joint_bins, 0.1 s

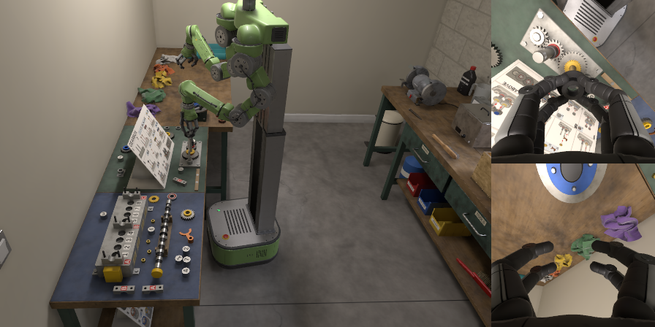R joints 61 -32 82 77 130 133 41, 281 -569 1130, 17 -33 -93, 88 47 0, 52, tips 19 -34 134, 18 34 133, -18 34 134, -18 -34 134. L joints -38 -34 62 82 124 142 102, 330 5 980, 0 0 -100, -50 87 0, 11, tips 19 13 146, 18 -14 146, -18 -14 146, -18 14 146. Torso joints 846. Base. Camera 483 1741 2023, -22 -78 -58, -97 23 5

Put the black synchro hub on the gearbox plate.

128 128 128 128 128 128 128 106 128 128 128 128 128 128 128 128 128 128 128 128 128 129 124 129 131 124 130 0 128 128 128 128 128 128 128 128 128 128 128 128 128 128 128 128
